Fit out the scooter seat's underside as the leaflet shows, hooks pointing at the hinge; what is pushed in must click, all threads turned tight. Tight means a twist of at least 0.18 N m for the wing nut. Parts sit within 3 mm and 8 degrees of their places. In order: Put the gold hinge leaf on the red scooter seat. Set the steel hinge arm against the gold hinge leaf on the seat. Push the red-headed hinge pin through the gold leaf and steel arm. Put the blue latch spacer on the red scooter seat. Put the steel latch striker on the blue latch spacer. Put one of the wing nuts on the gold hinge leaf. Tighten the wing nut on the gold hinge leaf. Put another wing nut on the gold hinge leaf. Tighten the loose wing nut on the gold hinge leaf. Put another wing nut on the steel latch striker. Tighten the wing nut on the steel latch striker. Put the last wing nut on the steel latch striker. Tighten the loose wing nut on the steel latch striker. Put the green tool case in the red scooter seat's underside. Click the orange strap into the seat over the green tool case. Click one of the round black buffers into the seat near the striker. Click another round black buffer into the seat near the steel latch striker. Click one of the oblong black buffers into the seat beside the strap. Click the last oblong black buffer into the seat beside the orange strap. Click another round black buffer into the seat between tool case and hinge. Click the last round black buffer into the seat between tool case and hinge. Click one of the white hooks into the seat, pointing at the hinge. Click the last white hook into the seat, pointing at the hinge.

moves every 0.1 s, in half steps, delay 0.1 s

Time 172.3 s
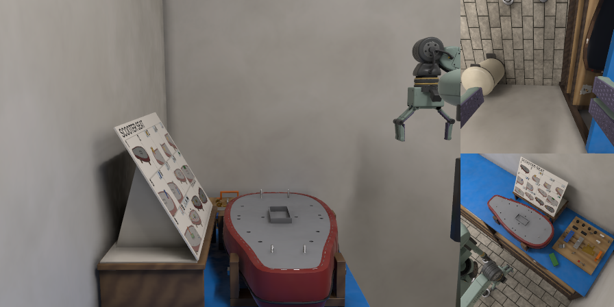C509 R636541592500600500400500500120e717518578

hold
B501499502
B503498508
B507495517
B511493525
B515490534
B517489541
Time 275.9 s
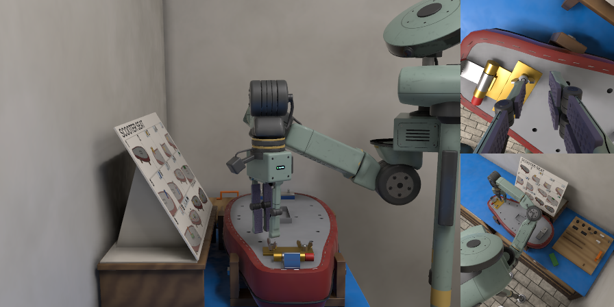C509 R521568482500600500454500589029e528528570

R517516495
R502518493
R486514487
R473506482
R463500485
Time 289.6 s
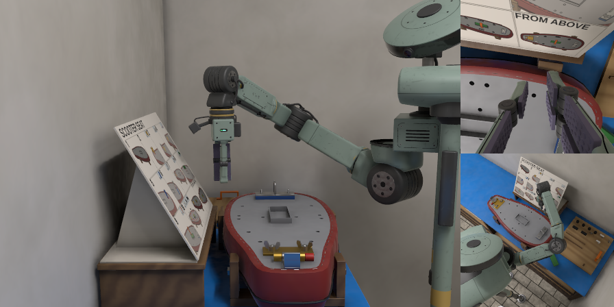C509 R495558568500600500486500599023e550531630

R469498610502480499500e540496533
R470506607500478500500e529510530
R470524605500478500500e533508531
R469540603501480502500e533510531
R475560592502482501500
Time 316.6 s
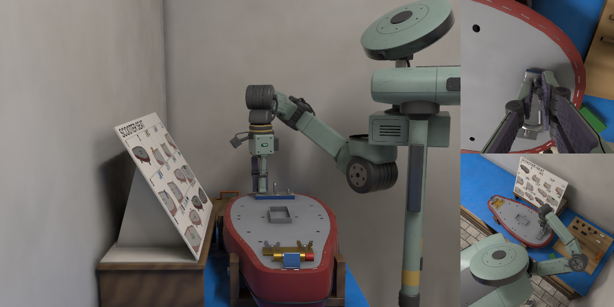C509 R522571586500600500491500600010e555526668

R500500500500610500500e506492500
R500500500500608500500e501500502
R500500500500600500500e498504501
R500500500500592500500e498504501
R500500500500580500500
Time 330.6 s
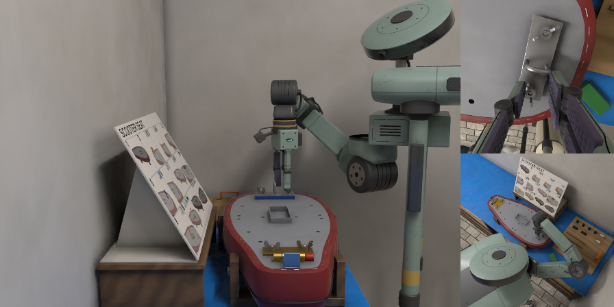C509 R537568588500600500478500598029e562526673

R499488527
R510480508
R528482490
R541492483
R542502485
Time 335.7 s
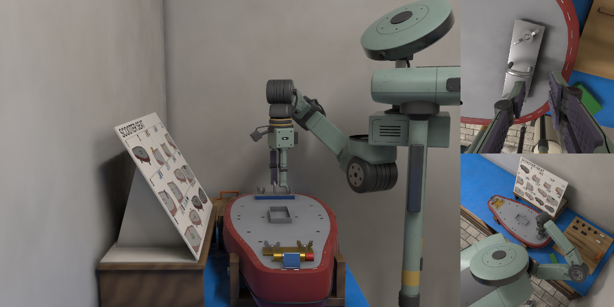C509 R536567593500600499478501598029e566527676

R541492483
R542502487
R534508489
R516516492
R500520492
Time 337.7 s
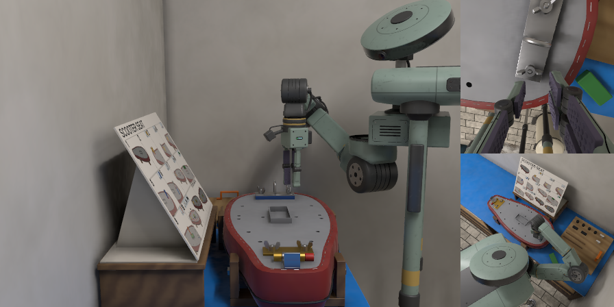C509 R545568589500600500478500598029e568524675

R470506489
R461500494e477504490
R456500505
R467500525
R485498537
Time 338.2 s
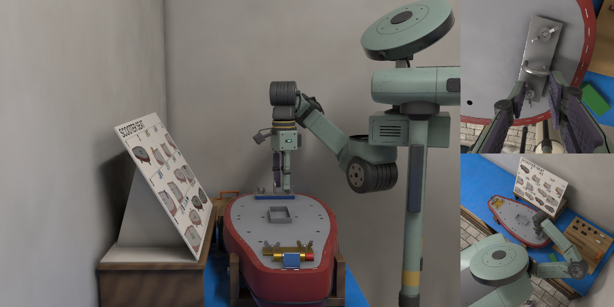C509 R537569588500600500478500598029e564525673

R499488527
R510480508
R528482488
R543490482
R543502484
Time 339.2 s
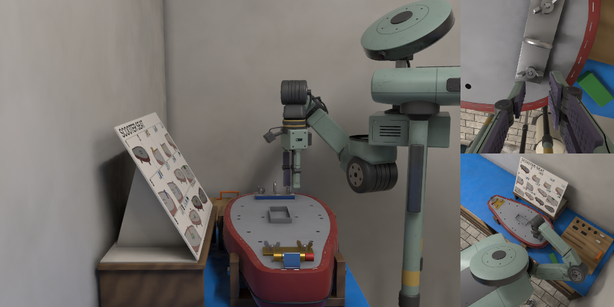C509 R544569589500600500478500598029e568524675

R459500494
R456500505
R467500525
R485496537
R499488527
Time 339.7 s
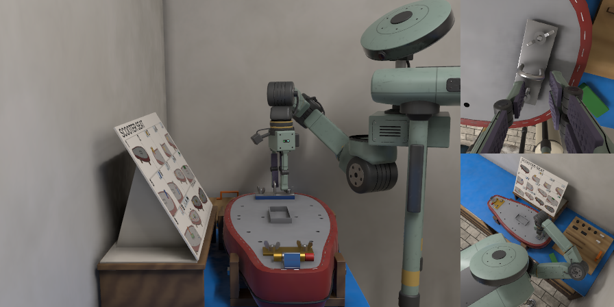C509 R536569590501600499478501598030e565525673

R510480508
R528482488
R542490485
R542502487
R532508489
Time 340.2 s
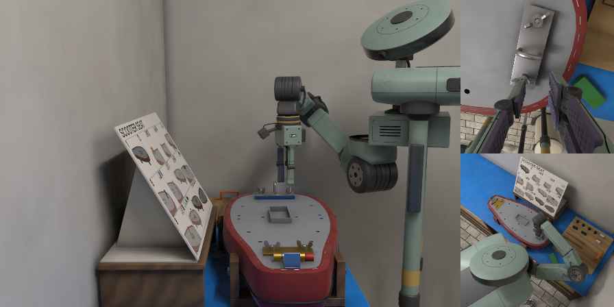C509 R542566590500600500478500598029e568524675

R516516490
R502518493
R497514497
hold
hold
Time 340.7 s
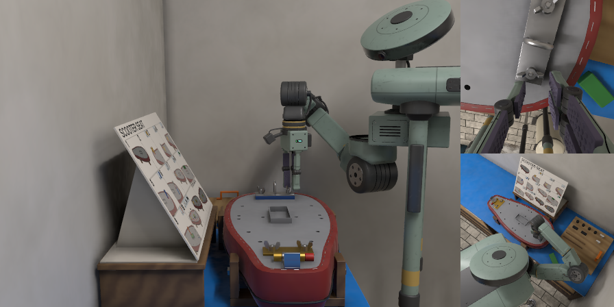C509 R545569589500600500478500598029e568524675

hold
R486500495e484504496
R475500490e477500490
R472500489e480496489
R478500494500500500494e489496490
R492504494e486504495
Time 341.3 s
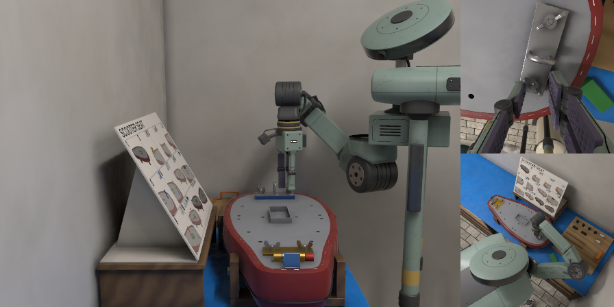C509 R540569587500600500478500598029e565524673

R506508490e481512497
R510508491e479518497
R505506497e482520501
R500504500e488514501
hold
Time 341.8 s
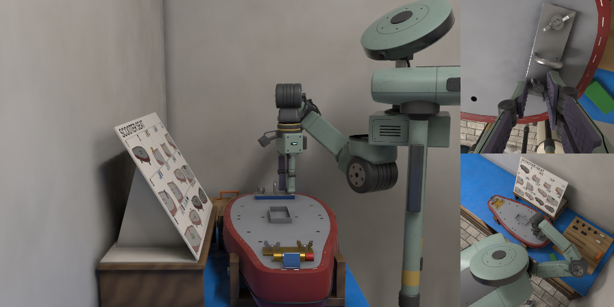C509 R541570585500600500478500598023e561527672

hold
R500500500500500500477
hold
hold
hold
hold
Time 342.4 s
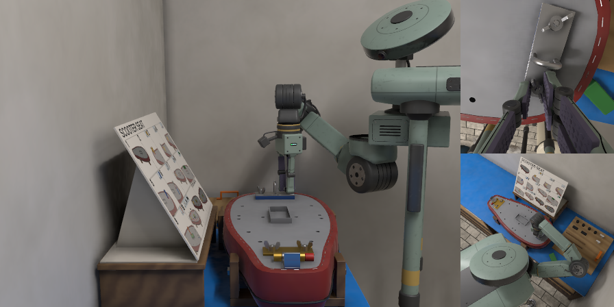C509 R541571586500600500478500598012e560527672

hold
hold
hold
R500498500500506500500
R500498500500536500500e510488499
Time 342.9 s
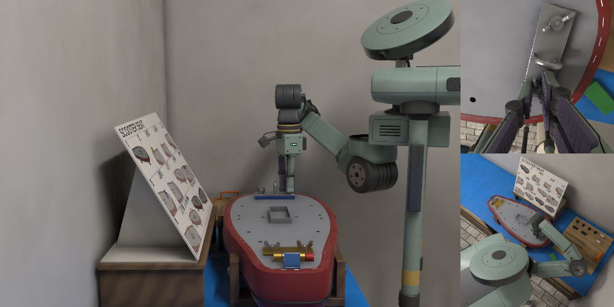C509 R541571586500600500478500598011e560527672

R500498500500568500500e514484498
R500498500500586500500e506492498
R500498500500588500500e498502499
R500498500500588500500e499498498
R500498500500584500500e499498498
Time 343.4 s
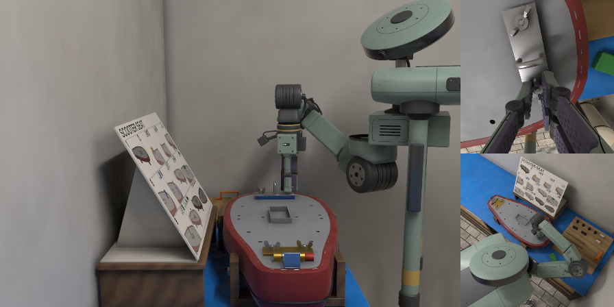C509 R541571586500600499532501595010e562526672

R500498500500576500500e505492497
R500500500500490500500e502498499
hold
hold
hold
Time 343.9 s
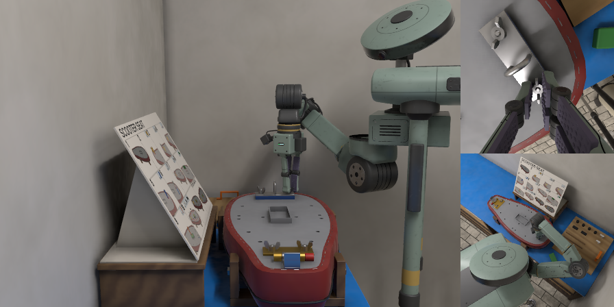C509 R541571586500600499556501583011e562526673

hold
R500500500500498500512
hold
hold
hold
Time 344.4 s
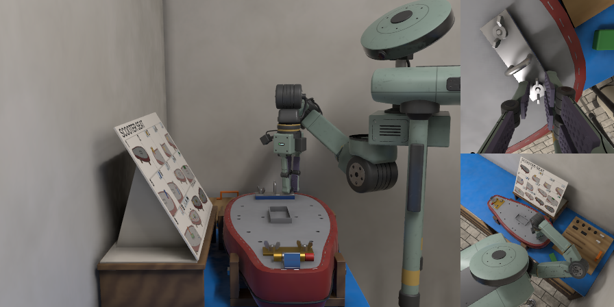C509 R541571586500600499555501583022e562526673

R500498500500500500532
R501478502500498500500
R500456506500494500500
R499454521500484500500
R499466533500474500500
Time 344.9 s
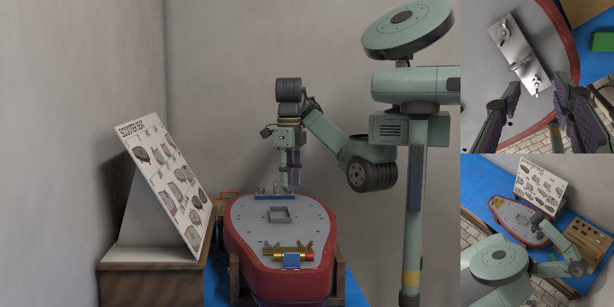C509 R541565586500600499552501585046e563525672

R497480542502466499500
R497490542502464499500
R497498542502464499500e508538523
R499504544502464499500e523526523
R499504544502464499500e535514524
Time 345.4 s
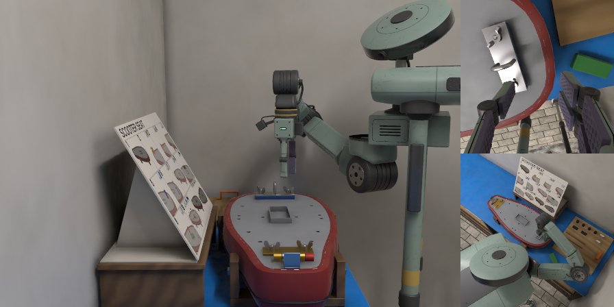C509 R540561597500600499525501597055e564533677

R499504542502466499500e540510525
R497506536500470500500e540504518
R499504527500476500500e539496514
R500502515e527492507
R500500506502496501500
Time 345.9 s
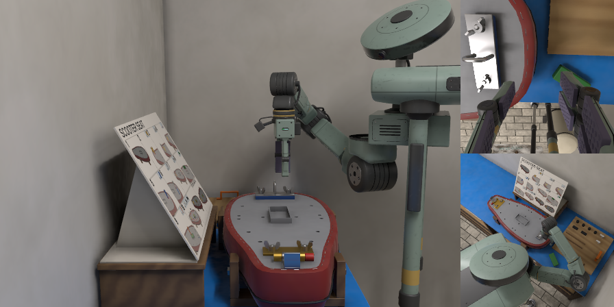C509 R540562606500600500499500600055e573535683

hold
R500500500500500500500
hold
B492502500
B478506500
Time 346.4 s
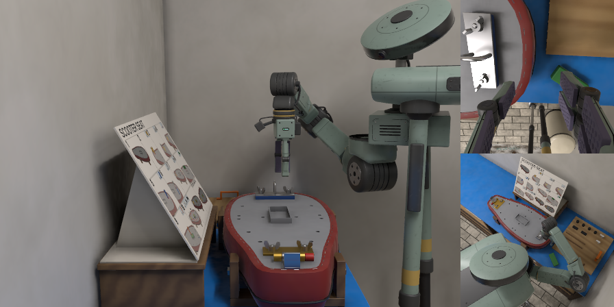C509 R540563606500600500498500600055e575535683

B463511500
B456513500
B461511500
B475507500
hold
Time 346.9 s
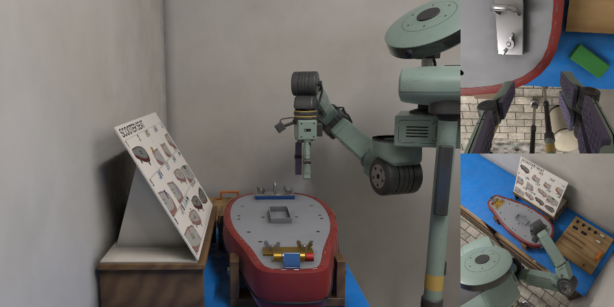C509 R555562595500600500498500600055e588535672

hold
hold
hold
hold
hold
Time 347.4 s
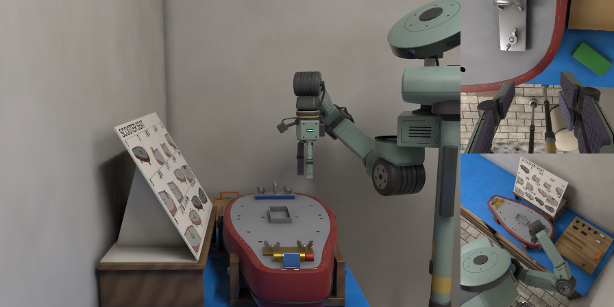C509 R555563594500600500498500600055e590535671

R499514519500484500500e523506510
R498528540500466500500e551512520
R498544563500450500500e572526529
R497552573500440500500e582530528
R496562580500434500500e590534526
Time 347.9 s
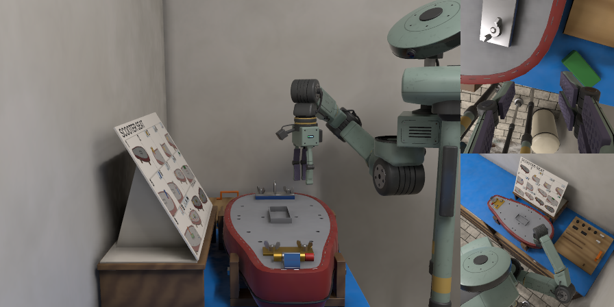C509 R554569603500600500473500596055e598538674

R497570582500432500500e590532520
R496574580501432502500e588528512
R496574578502432501500e584514505
R497564565502444501500e566510501
R499550550501456502500e549508497
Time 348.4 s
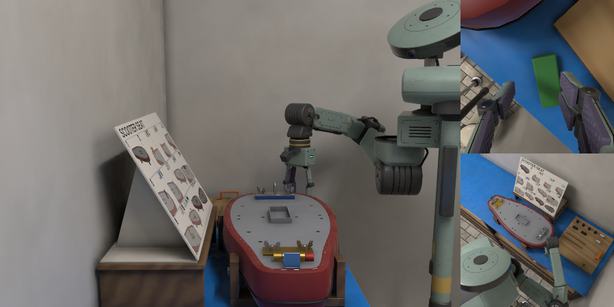C509 R553588624500600500424501565055e621545679

R498528525501476502500e529502499
hold
hold
R500498500
hold
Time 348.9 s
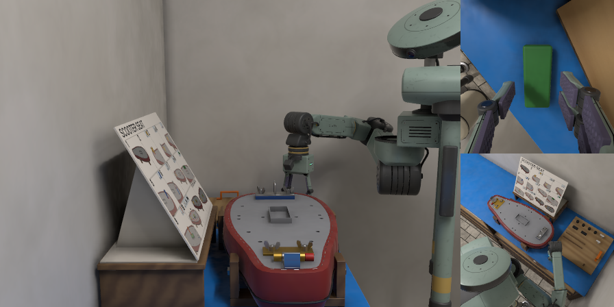C509 R553593628500600500415500553055e627546679

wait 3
R499500502
hold
R500500500
hold
R499506498
R499520498
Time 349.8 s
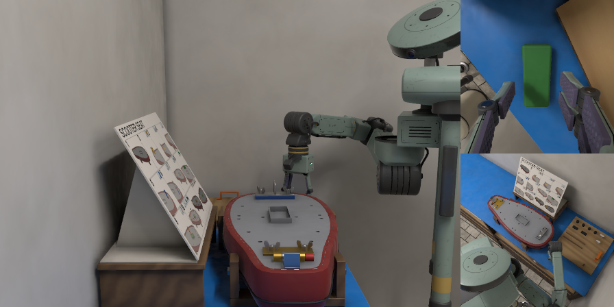C509 R553592629500600500415500553055e627546679

R499532498499500498500
R500534500
R500530500
R500524500
R500516500
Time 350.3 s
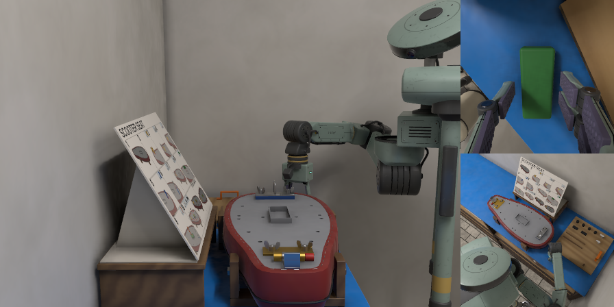C509 R553600628501600500415501553055e627549679

hold
hold
R500500500500500500473
hold
hold
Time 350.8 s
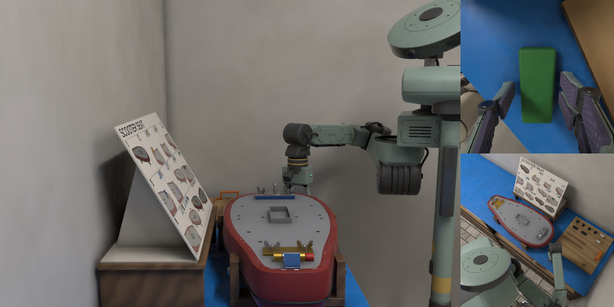C509 R553601628501600500415501553053e627550679

hold
hold
hold
hold
hold
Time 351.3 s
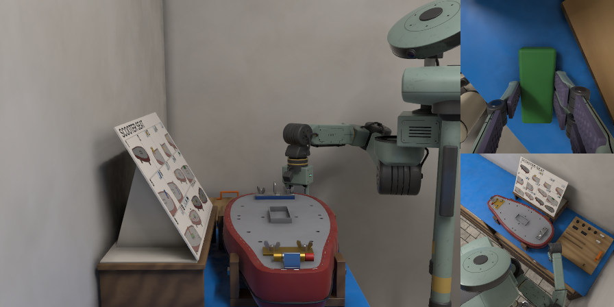C509 R553601628501600500415501553040e627550679

hold
hold
R500472494
R502442485501498502500
R502414470500494500500
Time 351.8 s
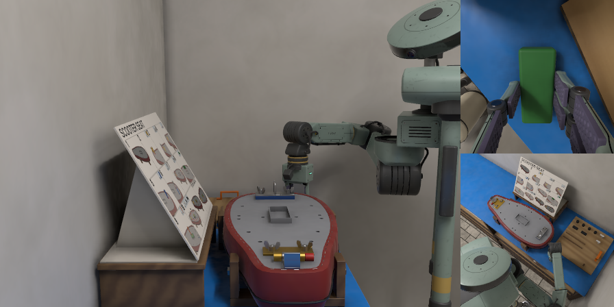C509 R553598628500600500415500553040e627549679

R503402458500492500500
R503396450499492498500
R504396445500492500500
R504404437500488500500
R503416425499486498500
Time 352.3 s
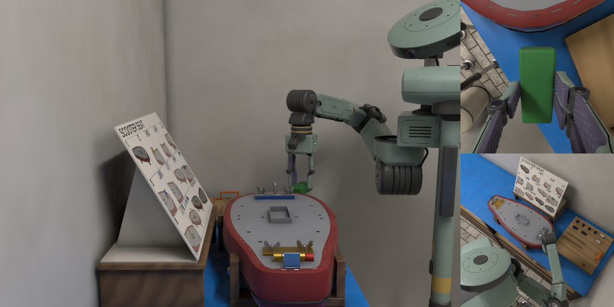C509 R554573616500600500412499547040e620535676

R501428409499484498500
R496444400498484501500
R490466393498482501500e401464464
R483484391498482499500e372488462
R474494385498480499500e346508452
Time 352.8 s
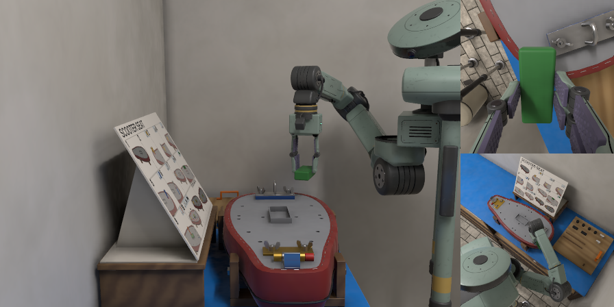C509 R553558591500600500406500533040e602520667

R468500388498482501500e357508439
R463506392498482501500e369510427
R457512391500482500500e381508418
R451518393499482502500e396508414
R445522395499482502500e397522409
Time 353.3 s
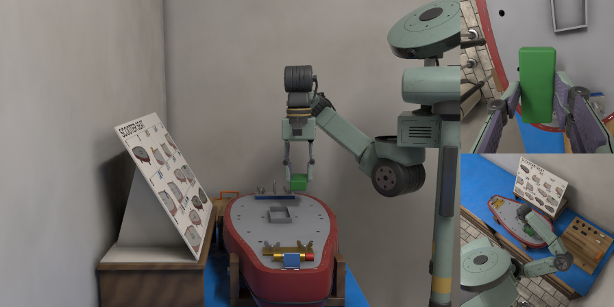C509 R544560563501600501402501517040e567521650

R443522401499484502500e412524412
R444524405498484501500
R453526424498486501500
R465526447499490502500
R480518472
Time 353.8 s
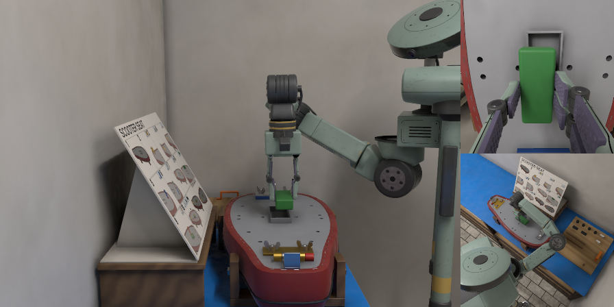C509 R532565540501600500400501504040e547525628

hold
hold
R499500502
hold
hold
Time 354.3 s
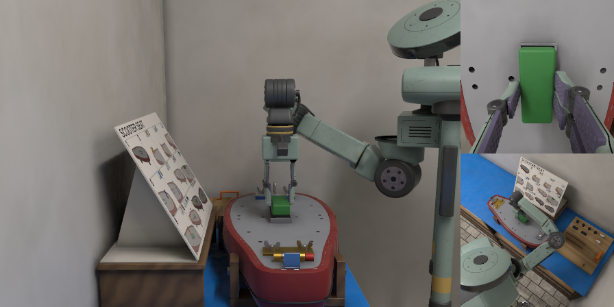C509 R530567538500600500400500502040e545525625

hold
R498500501
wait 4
R501502502499500498500
R501504502
R500508500
